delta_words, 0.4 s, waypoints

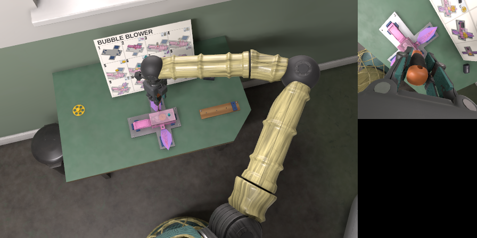R -93 1196 545, 0 100 -1, 67 1 75, 30. Base. Camera 2141, 0 94 35, 100 0 0

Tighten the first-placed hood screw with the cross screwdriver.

R left 2 down 1 near 2 tipaway 1 cw 48 close 10 B500500500
